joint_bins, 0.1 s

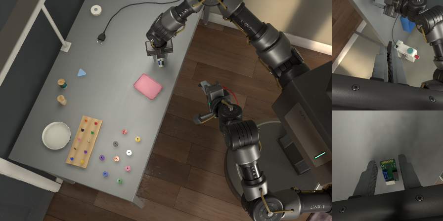R joints -35 130 -11 98 -34 25 -132, 416 -609 15, 0 0 -100, -95 30 0, 36. L joints 98 -16 -56 84 -67 -3 7, 380 -303 304, -7 -82 -57, -6 -57 82, 5. Torso joints 591. Camera 691 89 1472, -12 -30 -95, -90 44 -2

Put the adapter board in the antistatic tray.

128 128 128 128 128 128 128 83 128 128 128 128 128 128 128 1 128
